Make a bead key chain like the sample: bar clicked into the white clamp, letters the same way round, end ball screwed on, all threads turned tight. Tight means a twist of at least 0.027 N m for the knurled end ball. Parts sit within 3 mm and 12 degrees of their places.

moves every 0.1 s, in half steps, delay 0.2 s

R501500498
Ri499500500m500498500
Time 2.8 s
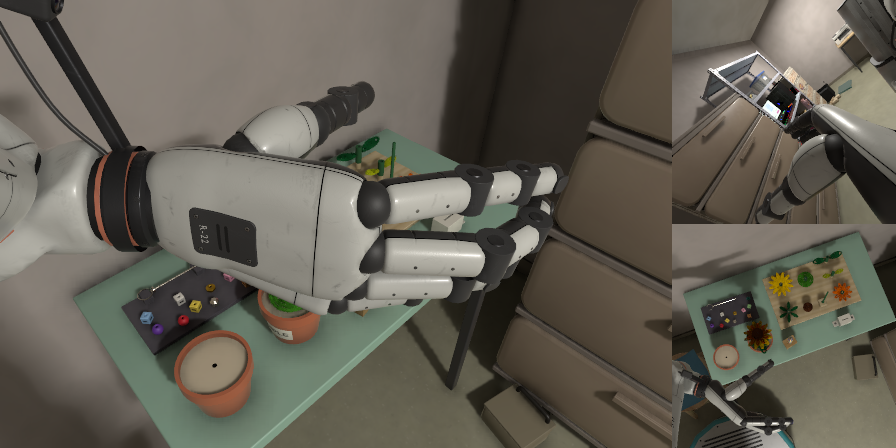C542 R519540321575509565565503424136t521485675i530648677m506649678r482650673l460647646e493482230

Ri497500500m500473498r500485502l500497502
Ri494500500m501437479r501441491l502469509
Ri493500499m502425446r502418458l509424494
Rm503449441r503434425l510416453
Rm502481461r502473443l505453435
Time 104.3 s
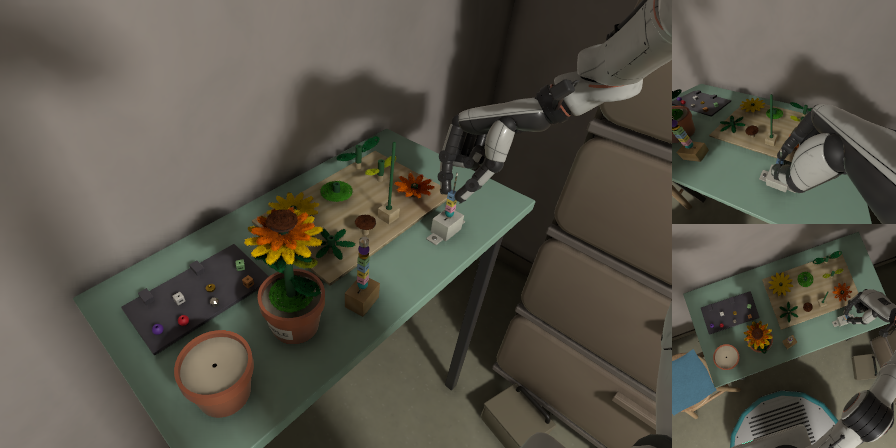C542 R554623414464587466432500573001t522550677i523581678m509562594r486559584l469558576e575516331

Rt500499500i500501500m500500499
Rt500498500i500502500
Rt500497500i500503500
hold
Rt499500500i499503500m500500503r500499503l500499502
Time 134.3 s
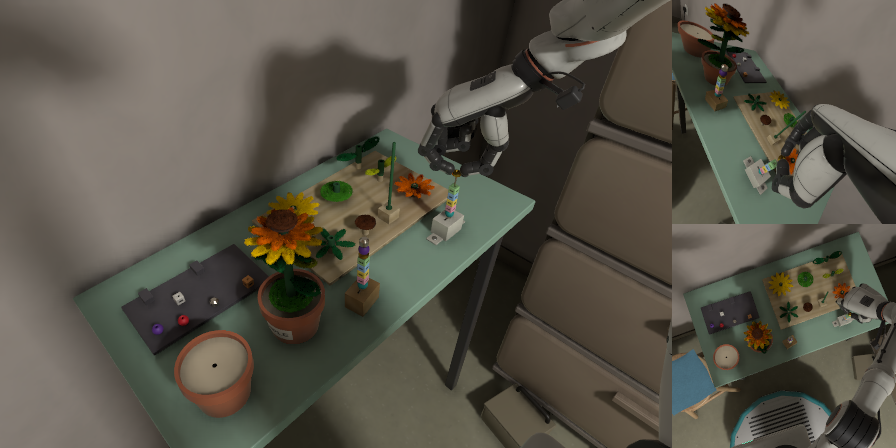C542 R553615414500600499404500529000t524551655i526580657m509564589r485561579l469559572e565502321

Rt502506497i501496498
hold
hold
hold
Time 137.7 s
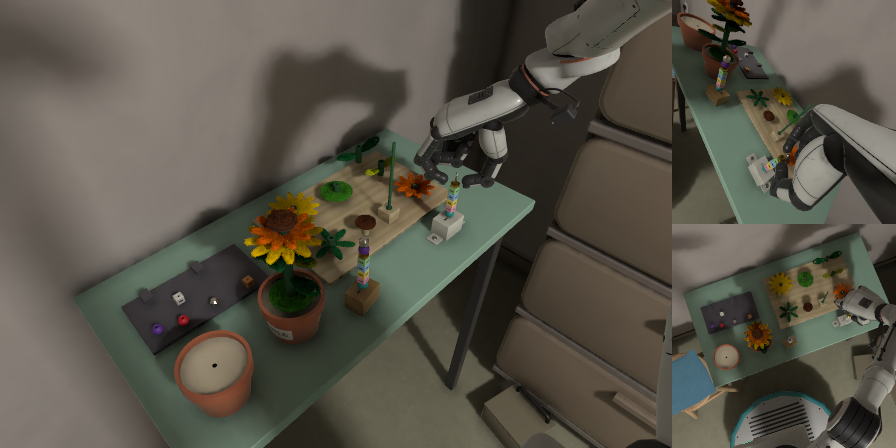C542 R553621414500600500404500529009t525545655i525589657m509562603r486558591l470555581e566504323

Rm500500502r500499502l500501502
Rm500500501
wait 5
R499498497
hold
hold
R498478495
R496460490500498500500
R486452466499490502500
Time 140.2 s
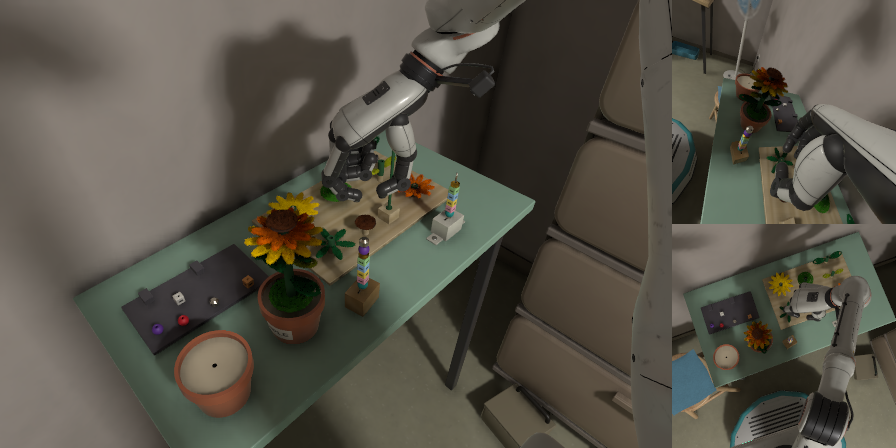C542 R511612392503599488402501481009t524545655i525589657m509561605r486557594l469555584e547500320

R400518475496478500500
R403520472496480500500
R403522468496480500500
R405522464496478500500
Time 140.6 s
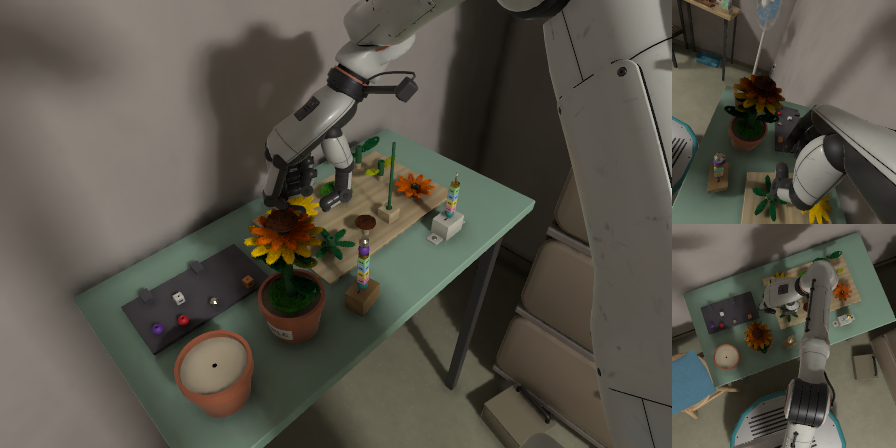C542 R489616388507599485406501465009t524545655i525589657m509561605r486557594l469555584e536507325

R405522462496478500500
R407522458497478501500
R409522457498480499500
R411522454498480499500
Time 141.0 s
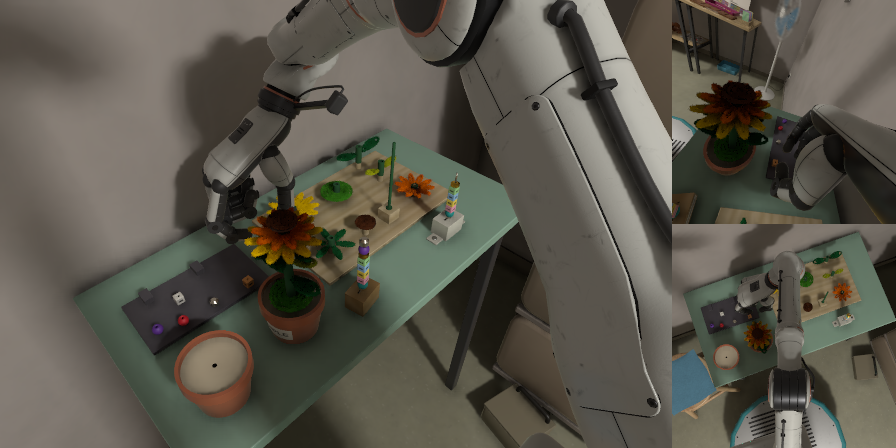C542 R468621381511598482414501449009t524545655i525589657m509561605r486557594l469555584e523515327

R417522456497482501500
R423518456497484501500
R434514461499486502500
R445512466499488502500
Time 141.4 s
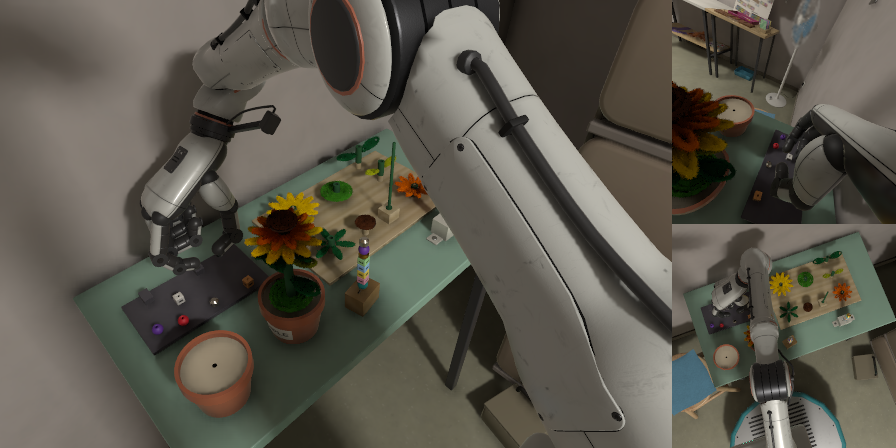C542 R448626372515597483423501437009t524545655i525589657m509561605r486557594l469555584e511523327

R453512473500490500500
R461510479500492500500
R471506481499494502500
R487502490499496502500
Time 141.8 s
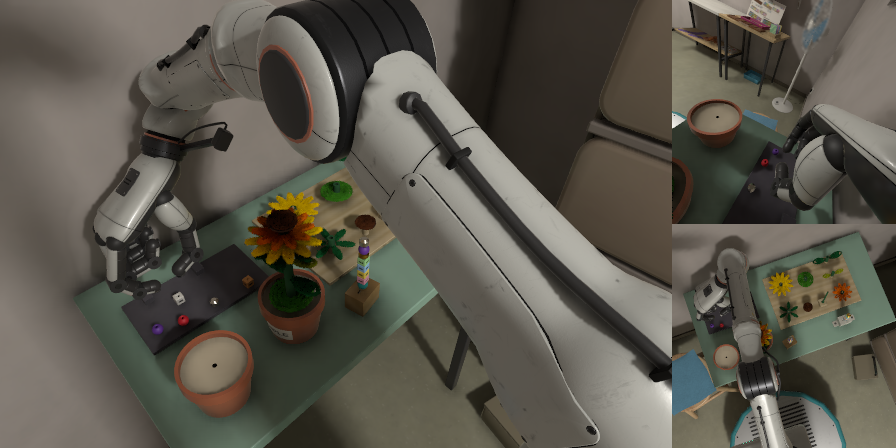C542 R435629365518597484429501429009t524545655i525589657m509561605r486557594l469555584e502530326

hold
hold
hold
hold
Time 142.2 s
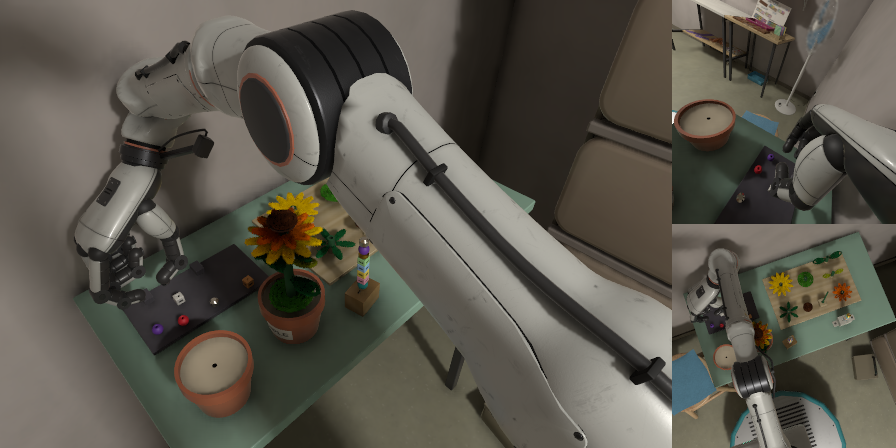C542 R431631362518597484432501427009t524545655i525589657m509561605r486557594l469555584e500533325

hold
R504498502
hold
R503498499
hold
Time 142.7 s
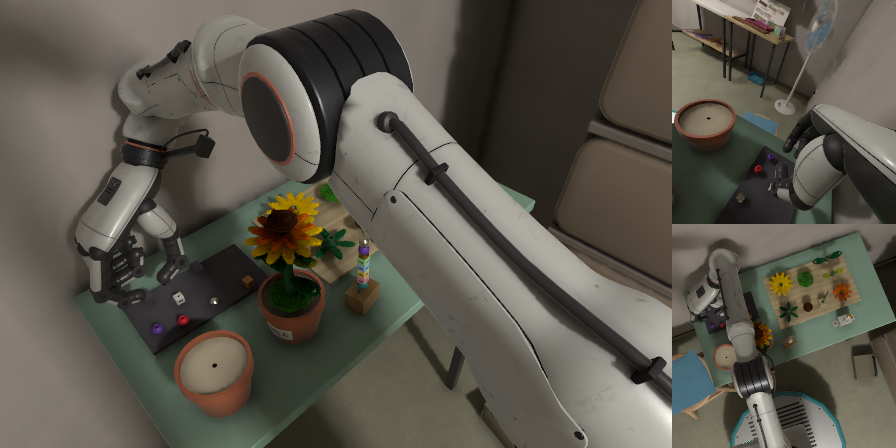C542 R431631363518597484432500427009t524545655i525589657m509561605r486557594l469555584e500533325

hold
R501506492
R499518482
R498526473
R497528471
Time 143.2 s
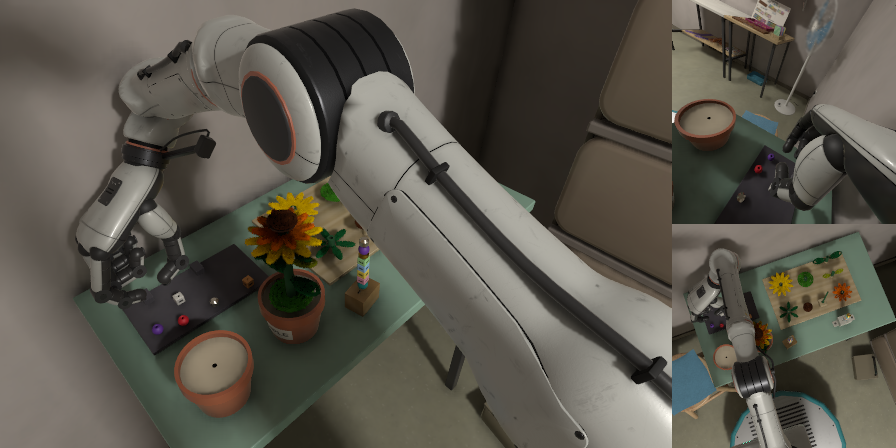C542 R431631362518597484432500427009t524545655i525589657m509561605r486557594l469555584e500533325

R498530475
R498530480
R500528485
R501524492
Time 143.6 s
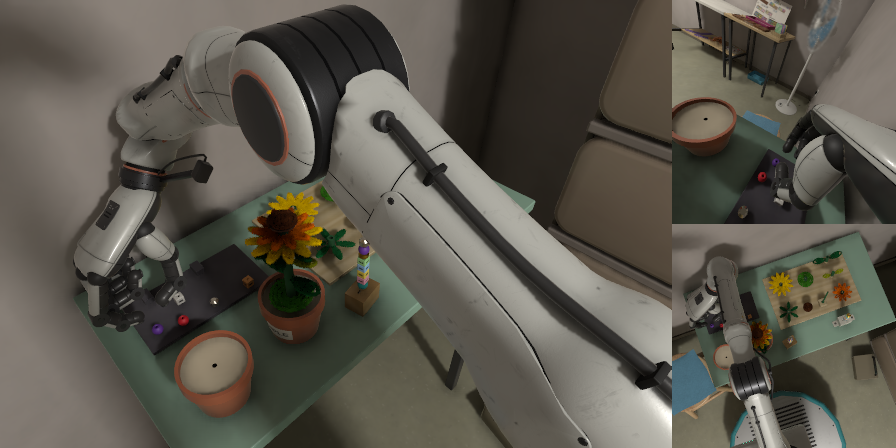C542 R430638357518597484432501427009t524545655i525589657m509561605r486557594l469555584e498532323

R501522498
R502518501
R503512499
R503506499
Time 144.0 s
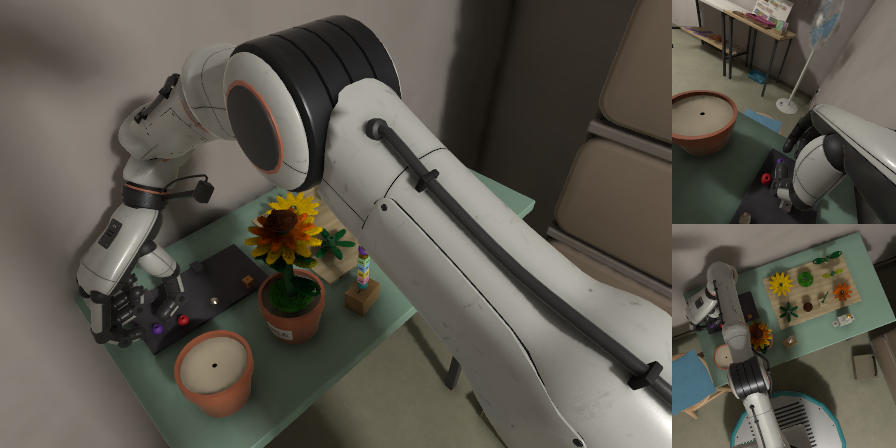C542 R430644355518597484432500427009t524545655i525589657m509561605r486557594l469555584e497534324

hold
hold
Rt500503500i500496499
Rt500505500i500494499
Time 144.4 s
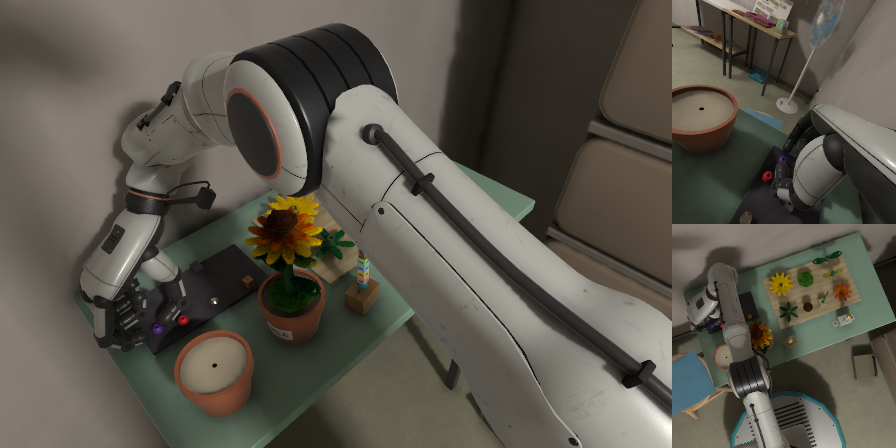C542 R430646355518597484432500427009t524545655i525589657m509561605r486557594l469555584e497535324

Ri501494500
Rt500503500i500495500
Rt500502500i500495500
Rt500503500i500495500
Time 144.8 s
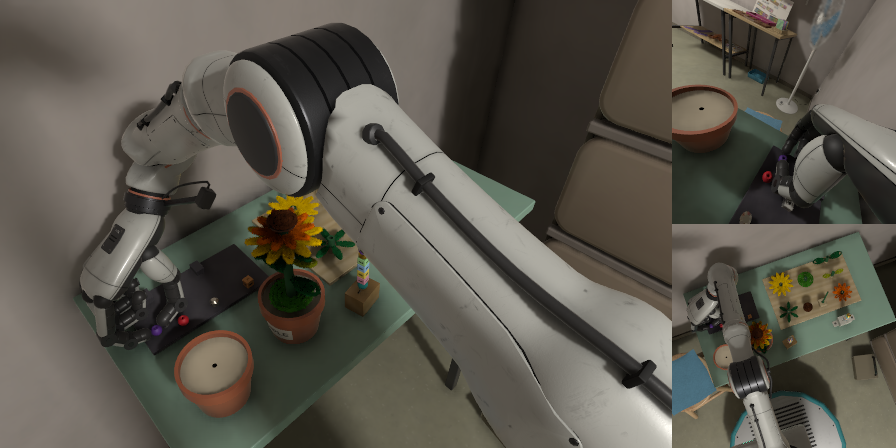C542 R430646355518597484432500427001t524550655i525583657m509561605r486557594l469555584e497535324

Rt500500499i500498499
Rt501502498i501497497m500500498r500500497l501501498
Rm500500496r500500496l501501496
Rt501504499i501496499m500500495r500500496
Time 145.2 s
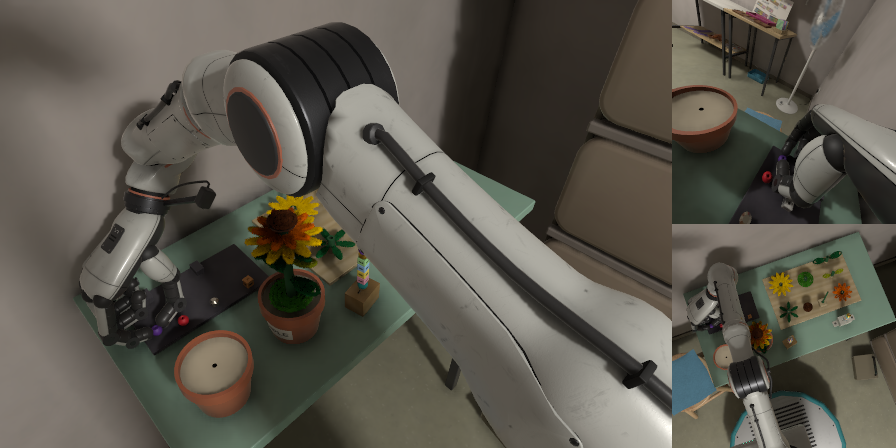C542 R430646355518597484432500427000t524550655i526581657m509561605r486557594l469555584e497535324

Rt500505498m500500495r500500496l501501496
Ri500495499m500500495r500500496l501501497
Rt500506498i500495498m500500496r500501496l500501497
Rt501507497i501494497m500500496r500501496l500501497
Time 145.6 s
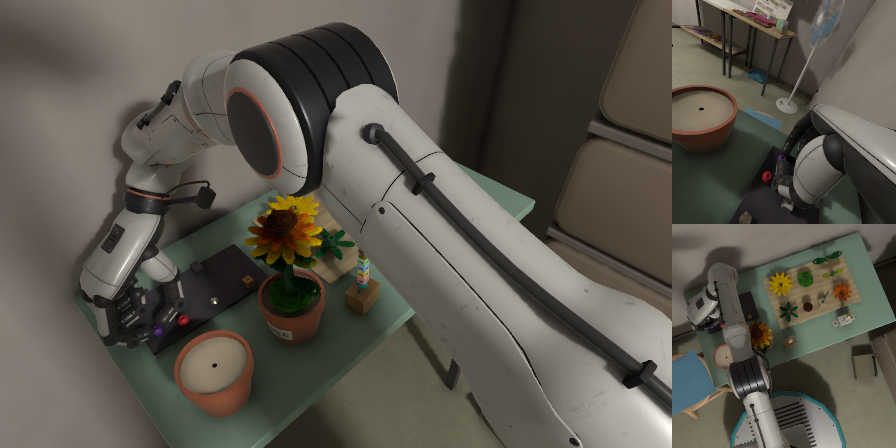C542 R430646355518597484432500427000t524550654i526580657m509562599r486557588l470557579e497535324

R503486499m500500496r500501496l500501497
R506472502m500500496r500501496l500501497
R520456515500506500500
R540450530498510499500m500501497r499501497l500501498
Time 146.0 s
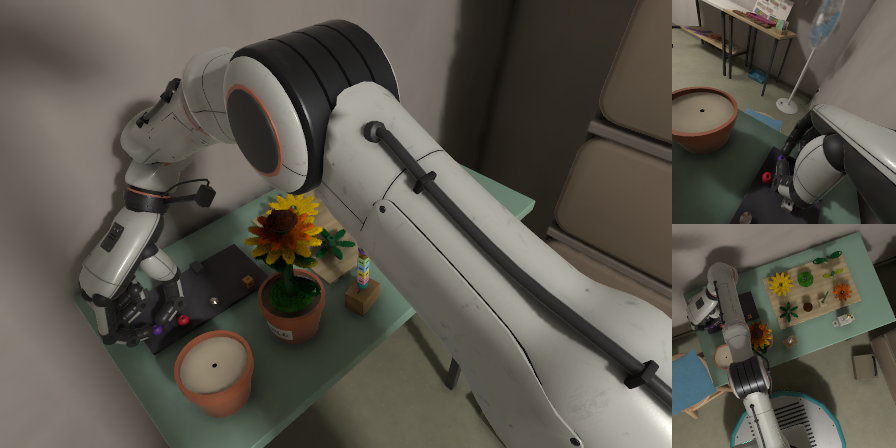C542 R430644355518597484432500427000t524550655i526580657m509562593r486558583l469558575e497534324

R561450545497516501500
R578456557497520501500m500502498r499502498
R585460560498522499500
R587464556496522498500
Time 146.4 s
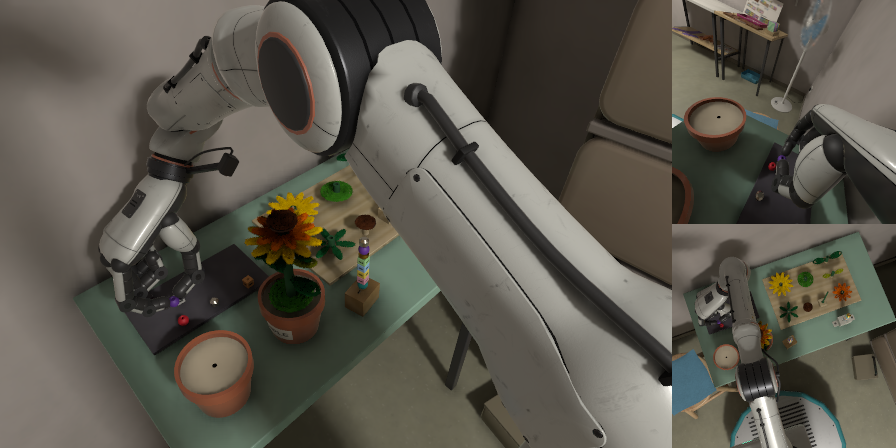C542 R440634362516597482425500434000t524550655i526580657m509563589r485559580l469559572e504527325

R588464554496522498500
R588466553499522497500
R590464553499522497500
R592466550499522497500
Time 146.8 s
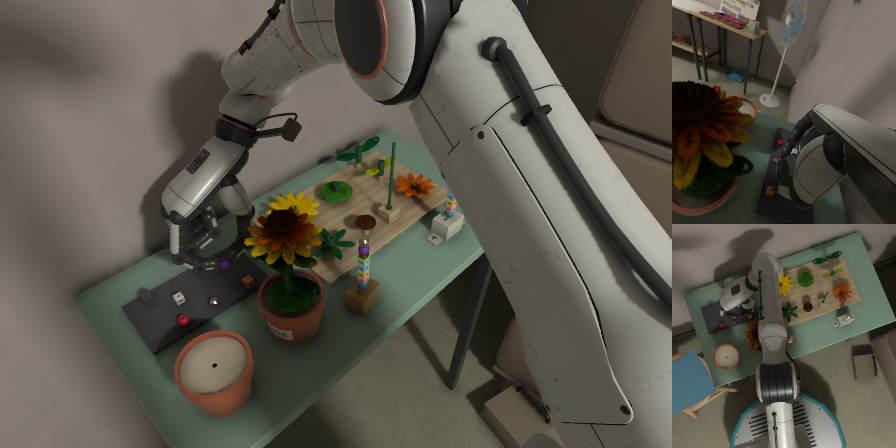C542 R458626374512597477415498447000t524550655i526580657m509564589r485561579l469559572e516520328

R591466547501522498500
R591464543501522498500
R593460542501522498500
R594460540500522500500
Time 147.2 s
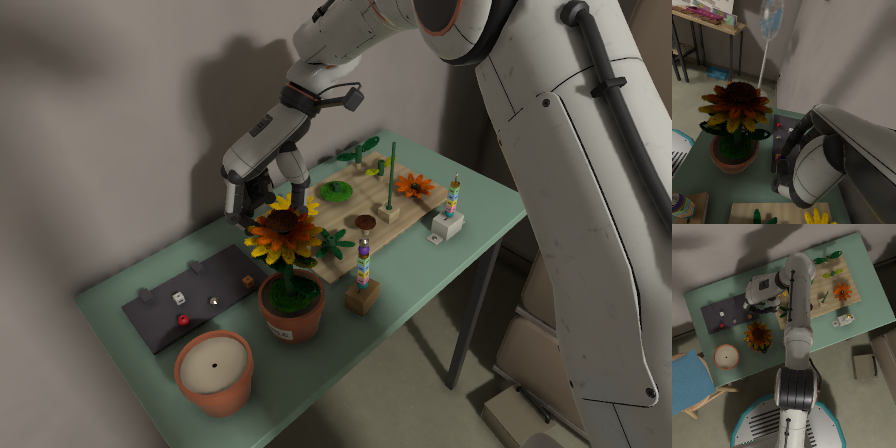C542 R478619385508597475407499463000t524550655i526580657m509564589r485561579l469559572e528514329

R594462535500522500500
R596462534501522498500
R598462531501522498500
R597464528502522501500
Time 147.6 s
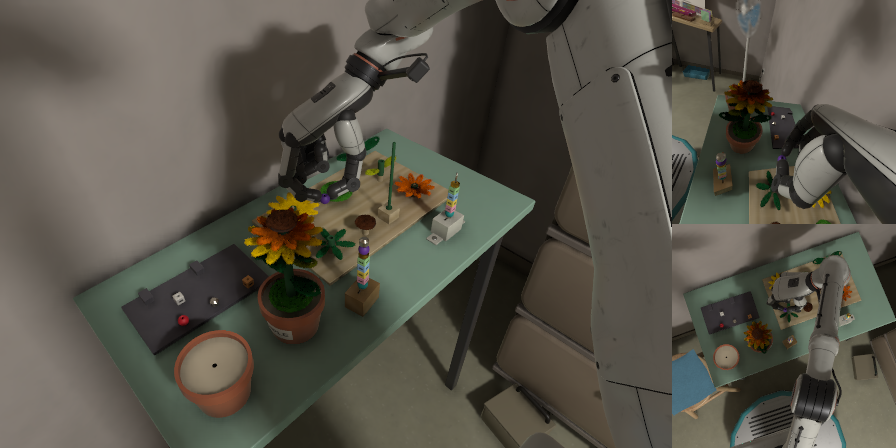C542 R498611394503597474402498480000t524550655i526580657m509564589r485561579l469559572e540510328

R600470529502524501500
R600474531501524498500
R599482533502526496500
R597490532502526496500
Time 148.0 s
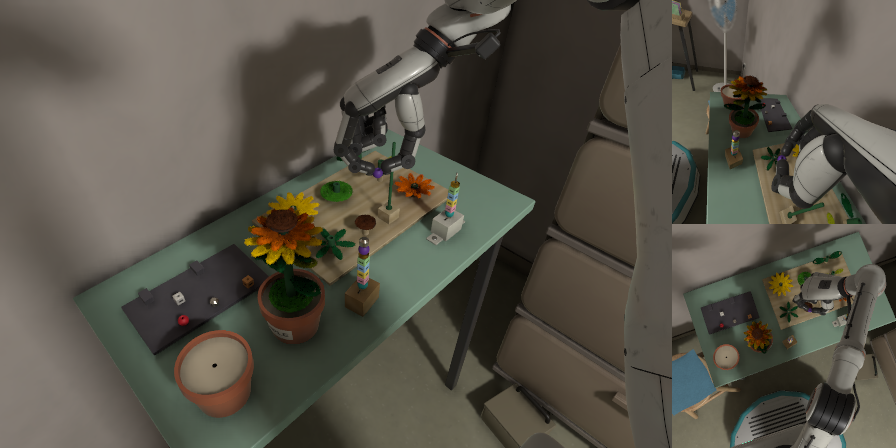C542 R520604401498597475400497498000t524550655i526580657m509564589r485561579l469559572e551506326

R593498533501524498500
R583506531501522498500
R569516527502520496500
R558520522502516496500
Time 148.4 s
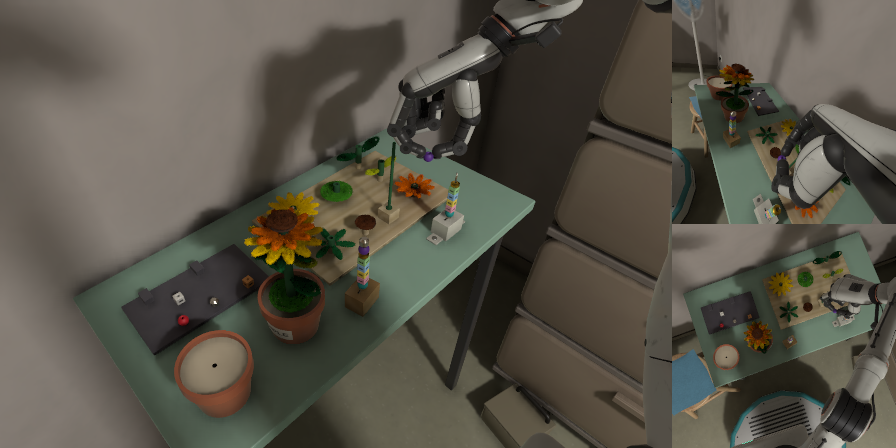C542 R540602408494597476402498517000t524550655i526580657m509564589r485561579l469559572e561507327

R541526515502512496500
R528528510502508496500
R512524503
R502518501
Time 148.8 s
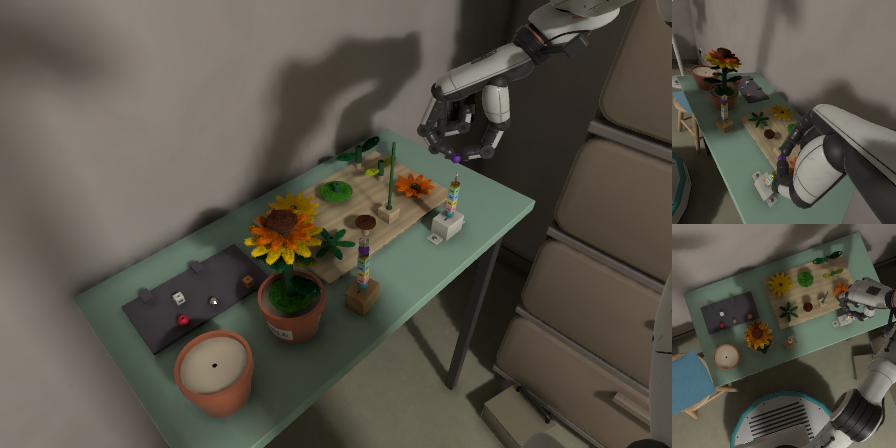C542 R552607413492597477404499529000t524550655i526580657m509564589r485561579l469559572e567511329

R498508499
hold
hold
hold
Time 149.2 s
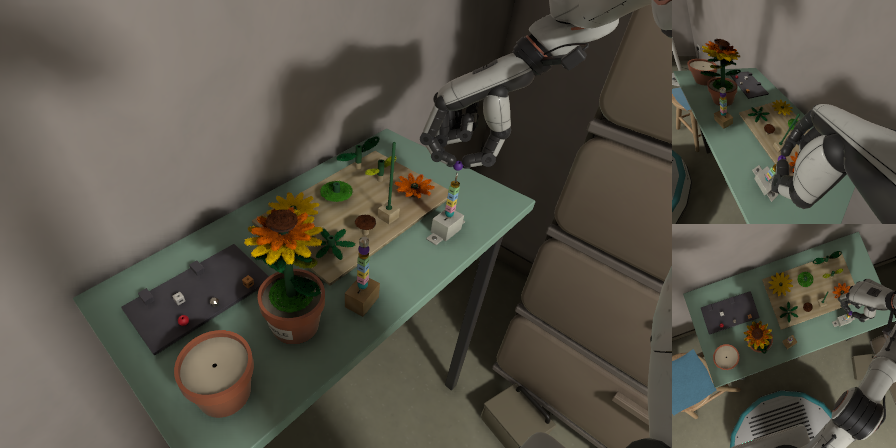C542 R553611414493597477404500529000t524550655i526580657m509564589r485561579l469559572e568512330

hold
R497498497
R496498494
hold
R499498497
hold
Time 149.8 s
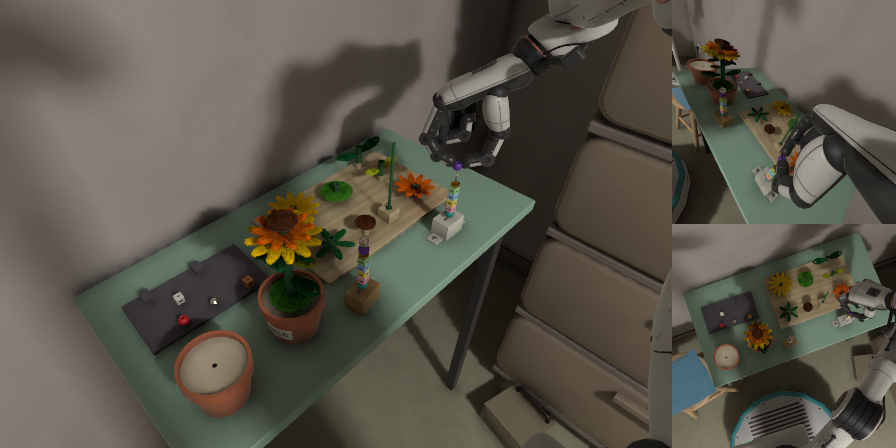C542 R552611413493597477404500529000t524550655i526580657m509564589r485561579l469559572e567512330

hold
R501500498
R501502498
R501504498
R503504499
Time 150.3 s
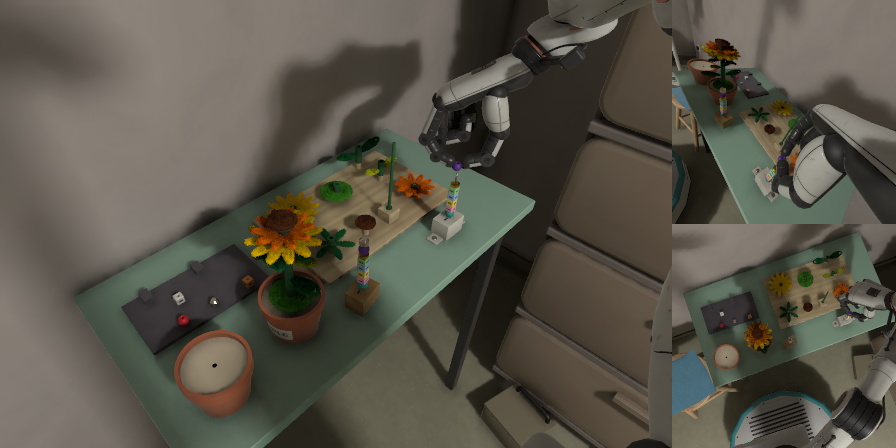C542 R552611413493597477404500529000t524550655i526580657m509564589r485561579l469559572e568512330

R503504499
R501502498
R499502497
hold
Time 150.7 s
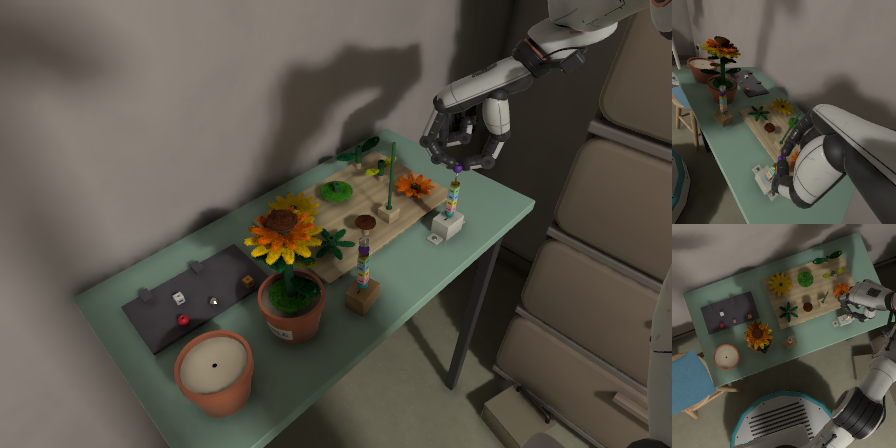C542 R553613414493597477404500529000t524550655i526580657m509564589r485561579l469559572e568513330

R499500497
R499502497
R499504497
R499504497
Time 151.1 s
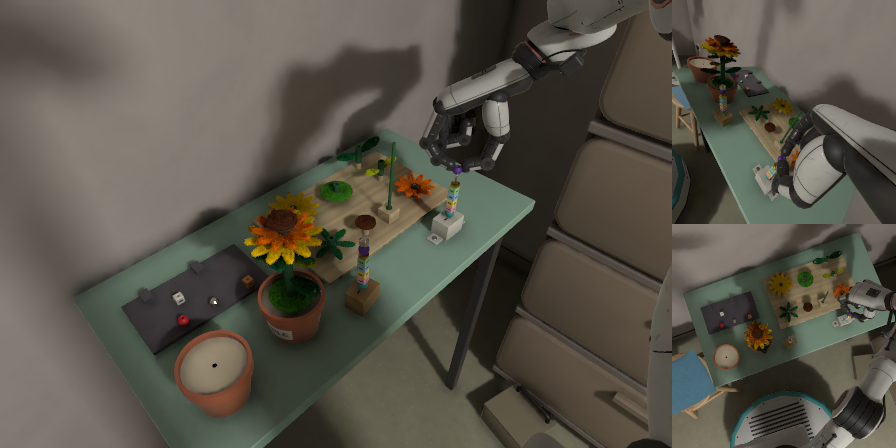C542 R553613414493597477404500529000t524550655i526580657m509564589r485561579l469559572e568513330

R499506497
R499508497
R499506497
hold
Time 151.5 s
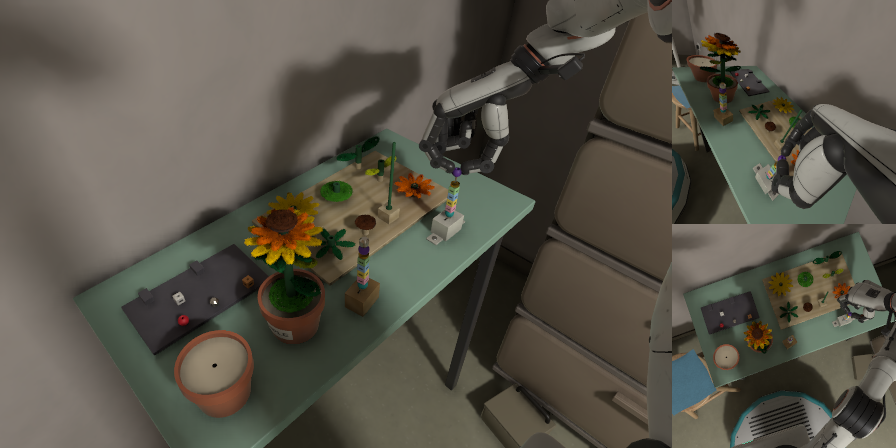C542 R553615414493597477404500529000t524550655i526580657m509564589r485561579l469559572e568514331

hold
hold
R501504498
R501510498
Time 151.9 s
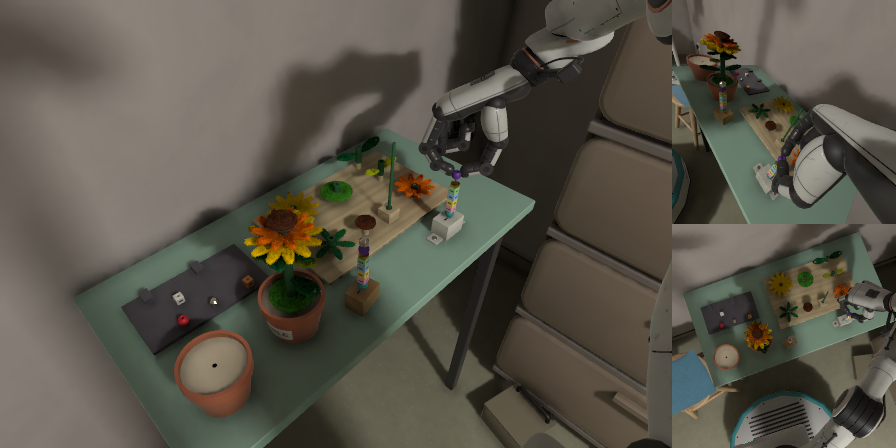C542 R553616414493597477404500529000t524550655i526580657m509564589r485561579l469559572e568514331

R501512498
R501508498t501505498i501496498
Rt500502499i500499499
Rt500499500i500501500
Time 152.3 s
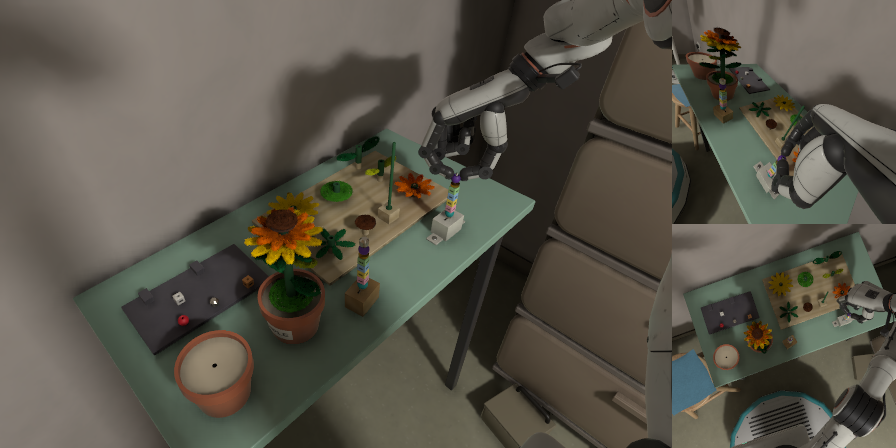C542 R553618414493597477404500529000t524550655i526580657m509564589r485561579l469559572e568515332

Rt500498500
Rt500497500i500502500
R499500497t500497500i499504500m500500501r500500501l500500501
Rt500495500i499507500m500499507r501496504l500499502
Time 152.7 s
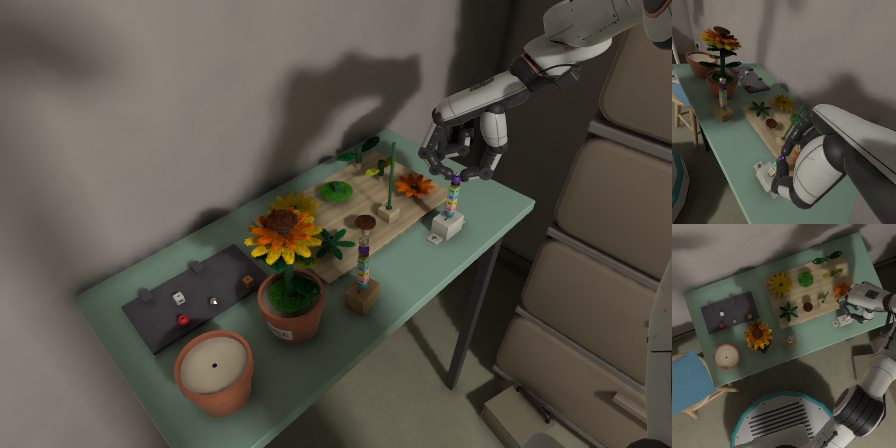C542 R553618414493597477404500529002t524549655i526581657m509564589r485561579l469559572e568515332

Rt500498500m500499508r500497509l501497507
Rt500499500m500500508r500499506l501498504
Rm500500508r500500504l501498507
Rm500500503r500500503l501499506
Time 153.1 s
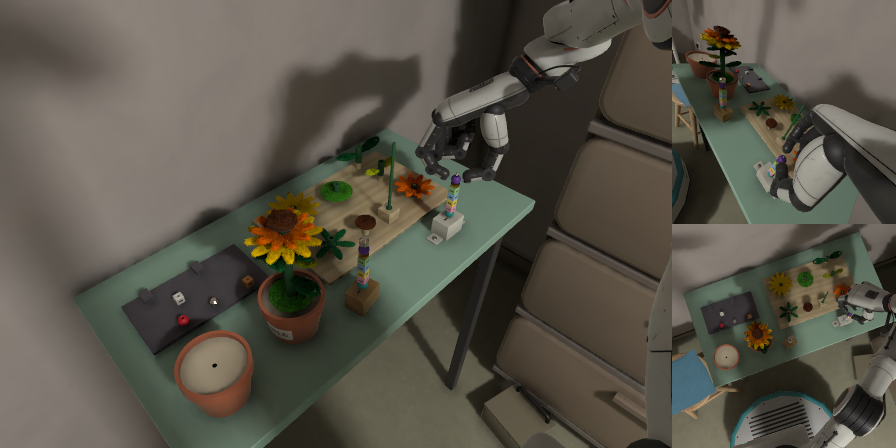C542 R553619414493597477404500529009t524545655i525588657m509563596r486557586l469557577e568515332

Rm499500503
R500496496m499500503r500500503
Rm500499504r500500503l501500501
Rr500500503
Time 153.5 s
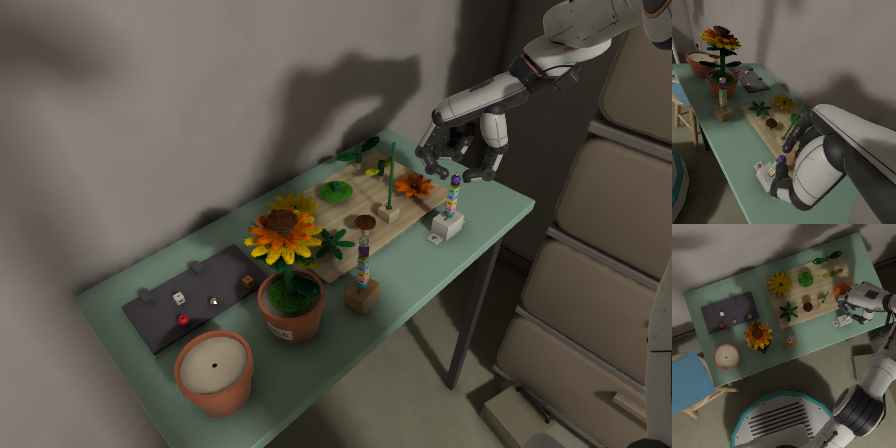C542 R553619414493597477404500529009t524545655i525588657m509563602r486557590l469556584e568515332

hold
hold
R499478497t500501500i500499500
R497458497
R487438490504492502500
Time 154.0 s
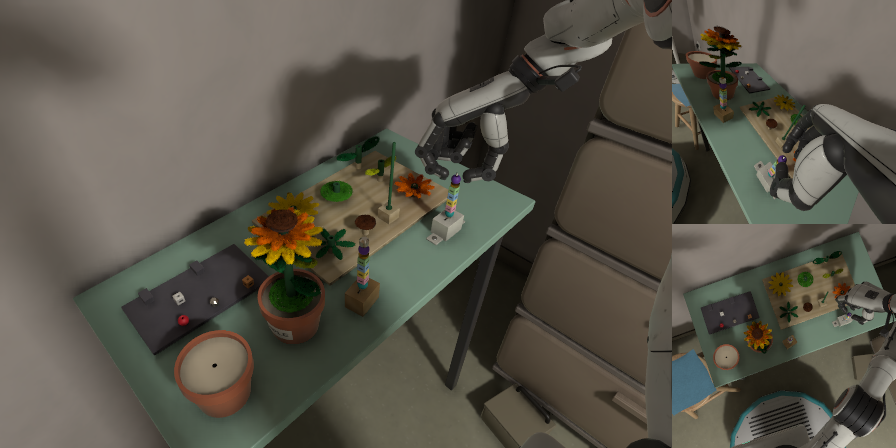C542 R553618413493597477404500529009t524545655i525588657m509562605r486557593l470556584e568515332

R474432480505482504500
R457446473507474505500
R443470470507468505500
R430488470507466505500
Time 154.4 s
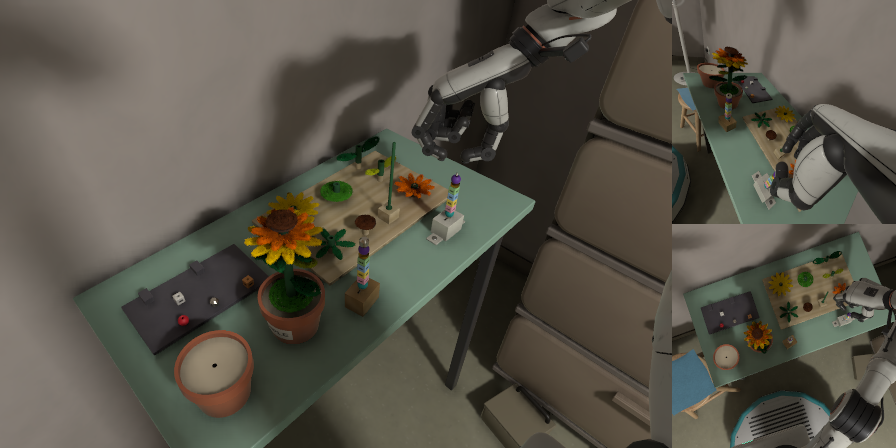C542 R549605411494598480402498521007t524546655i525588657m509562605r486557593l470556584e566510328

R421498471505464504500
R415502470505464504500
R406506471505464504500
R402508469504464502500
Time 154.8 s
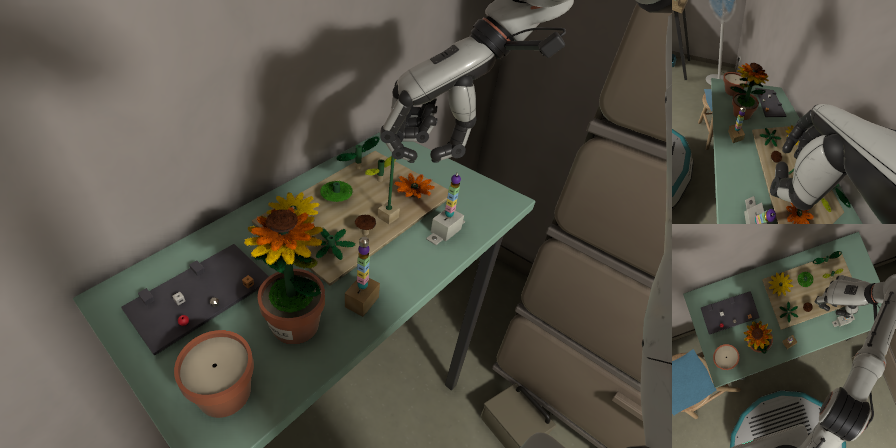C542 R534603406496599484400495494007t524546654i525588657m509562605r486557593l470556584e560507327

R400512471502464501500
R401514471502464501500
R403518472503464503500
R403524472503464503500
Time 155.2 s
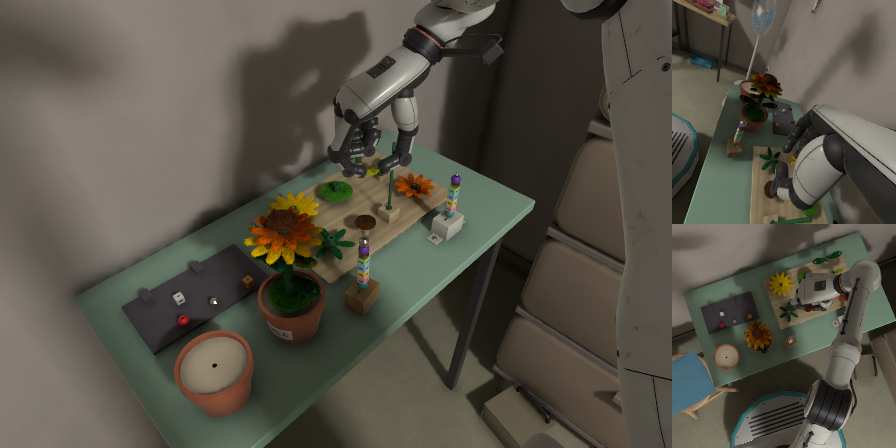C542 R513606400499599486406495467007t524546654i525588657m509562605r486557593l470556584e549508328

R408528472503466503500
R410530473503466503500
R413532470506464502500
R414534466506464502500
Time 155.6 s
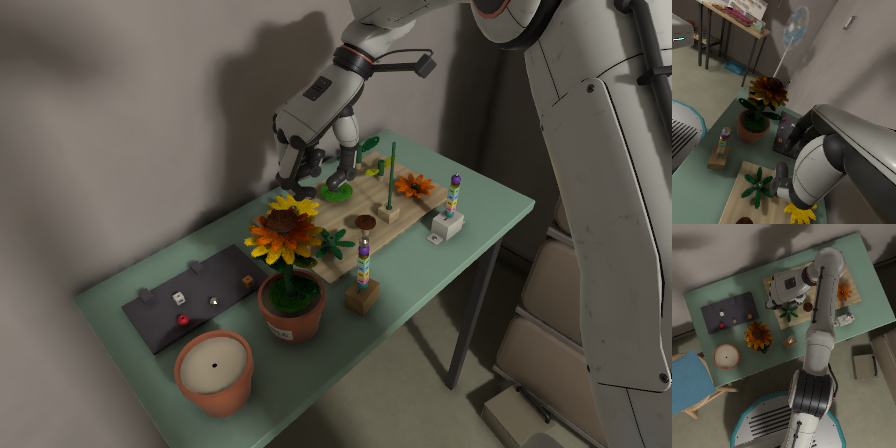C542 R492612395502599489418495443007t524546654i525588657m509562605r486557593l470556584e538513330

R414534462505464504500
R420534458505466504500
R423534452507466505500
R429532453507470503500
